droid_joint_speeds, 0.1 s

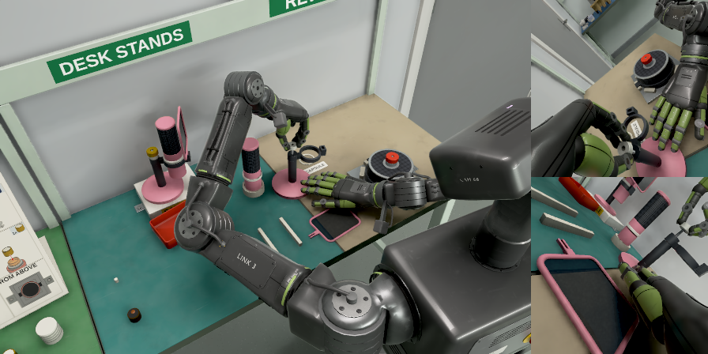R joints 53 32 -75 127 16 -68 51, 421 19 764, 31 16 -94, 72 60 34, 30, tips 56 104 75, 27 143 97, 4 155 100, -17 145 98, -40 122 85. L joints 82 30 -53 81 97 -88 -31, 522 93 945, 3 -2 -100, -17 99 -3, 13, tips 16 -32 125, 24 -59 125, 6 -60 126, -10 -43 56, -22 -41 51. Torso joints 259. Base. Camera -218 433 1647, 67 -24 -71, -38 -92 -4

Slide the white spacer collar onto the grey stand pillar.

[0.00, 0.00, 0.00, 0.00, 0.00, 0.00, 0.00, 0.84, 0.000, 0.000, 0.000, 0.000, 0.000, 0.000, 0.000, 0.000, 0.000, 0.000, 0.000, 0.000, 0.000, 0.000, 0.000, 0.00, 0.00, 0.00, -0.01, 0.00, 0.00, -0.01, 0.99, 0.000, 0.000, 0.000, 0.000, 0.000, 0.000, 0.000, 0.000, 0.000, 0.000, 0.000, 0.000, 0.000, 0.000, 0.000, 0.000, 0.000, 0.000, 0.00]
